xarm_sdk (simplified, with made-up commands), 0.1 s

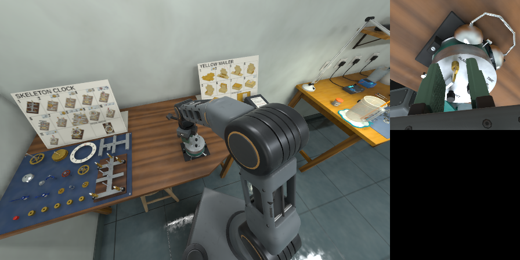R 361 335 100, 0 1 -100, 100 -9 0, 29. Base. Head 17 52. Camera 12 189 643, 59 18 -79, 29 -96 0
arm.set_servo_cartesian([360.6, 335.4, 99.6, -179.9, -0.3, 84.9])
arm.set_gripper_position(266)
base.move(0.0, 0.0, 0.0)
head.move(17.0, 52.1)

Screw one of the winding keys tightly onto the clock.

arm.set_servo_cartesian([360.9, 334.5, 99.4, -180.4, -0.4, 116.5])
